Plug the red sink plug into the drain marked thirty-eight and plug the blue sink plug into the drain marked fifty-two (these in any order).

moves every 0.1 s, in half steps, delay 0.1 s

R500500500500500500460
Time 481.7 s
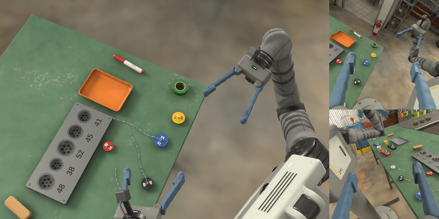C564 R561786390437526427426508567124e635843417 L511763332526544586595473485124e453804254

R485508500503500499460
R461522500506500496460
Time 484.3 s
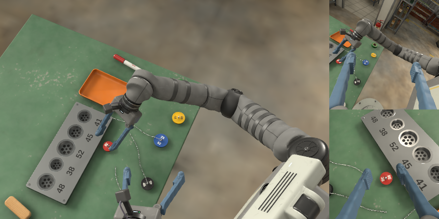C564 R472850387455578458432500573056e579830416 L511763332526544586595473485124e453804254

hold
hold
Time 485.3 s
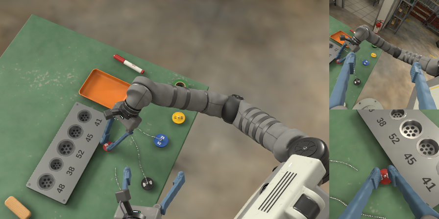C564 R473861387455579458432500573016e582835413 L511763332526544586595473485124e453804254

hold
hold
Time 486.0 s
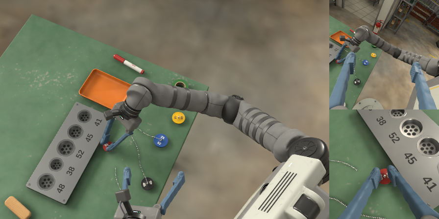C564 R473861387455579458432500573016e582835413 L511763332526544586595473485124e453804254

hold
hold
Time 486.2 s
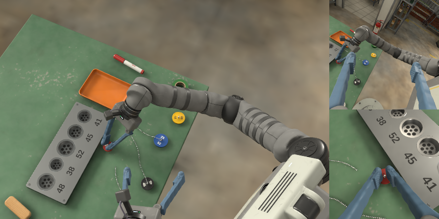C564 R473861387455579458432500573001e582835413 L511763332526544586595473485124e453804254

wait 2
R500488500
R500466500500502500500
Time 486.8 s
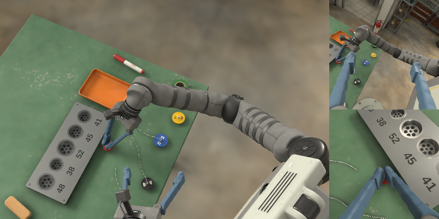C564 R473858387454578458432500574000e581833414 L511763332526544586595473485124e453804254

R439424475500528500500e444466488
R411438463500534500500e428460479
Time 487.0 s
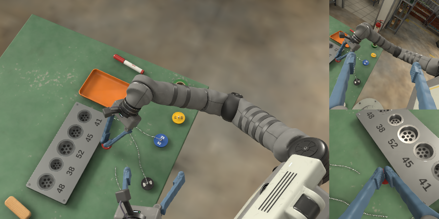C564 R470852386452578461437500578000e577831414 L511763332526544586595473485124e453804254

R391462454502536501500e421448476
R382482450502538501500e417442470
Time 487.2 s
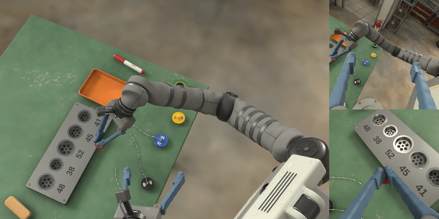C564 R462847382449579465445501583000e570827412 L511763332526544586595473485124e453804254

R379496448501538503500e417438465
R379508448501538503500e417440455
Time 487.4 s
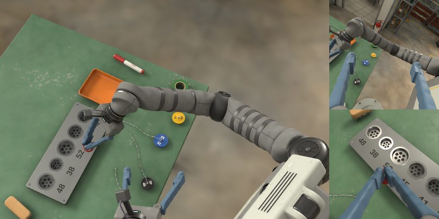C564 R452845378446579471454501589000e563821409 L511763332526544586595473485124e453804254

R388520452501534503500e423450446
R404534460501528503500e434464442
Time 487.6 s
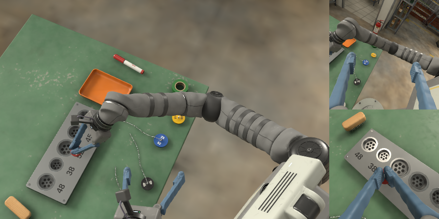C564 R442846374443579477464500593000e556816405 L511763332526544586595473485124e453804254

R428542470501520503500e451484448
R453544482
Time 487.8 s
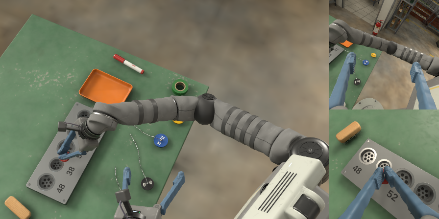C564 R434849370441579482471500596000e551814400 L511763332526544586595473485124e453804254

R474534490
hold
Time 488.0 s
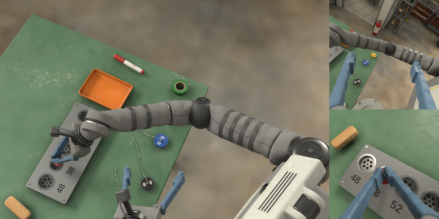C564 R430852369440579484474500597000e549815397 L511763332526544586595473485124e453804254

hold
hold
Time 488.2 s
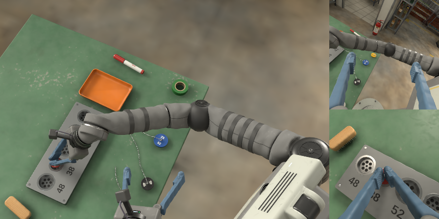C564 R429854369440578484474500597000e549815397 L511763332526544586595473485124e453804254

R500502500
hold
hold
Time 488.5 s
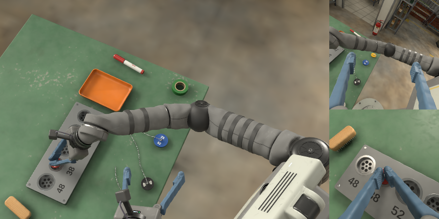C564 R429854369440578484474500597000e549815397 L511763332526544586595473485124e453804254

hold
R500502500
R500504500
R498508499
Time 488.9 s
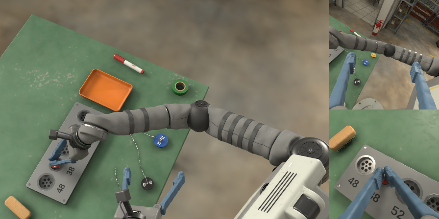C564 R429854369440578484474500597000e549815397 L511763332526544586595473485124e453804254

R499512497
R501514498
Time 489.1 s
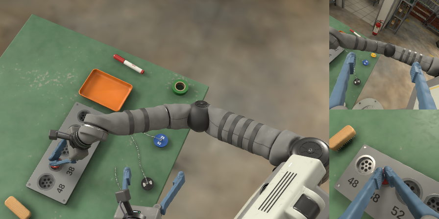C564 R429855369440578484474500597000e549816396 L511763332526544586595473485124e453804254

R500514500
R500514500
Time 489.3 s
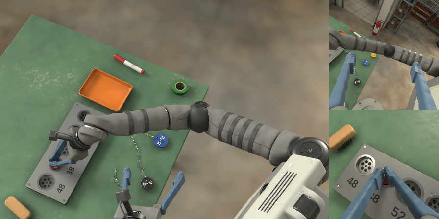C564 R429856368440578484474500597000e549816396 L511763332526544586595473485124e453804254

R500514500
R500516500
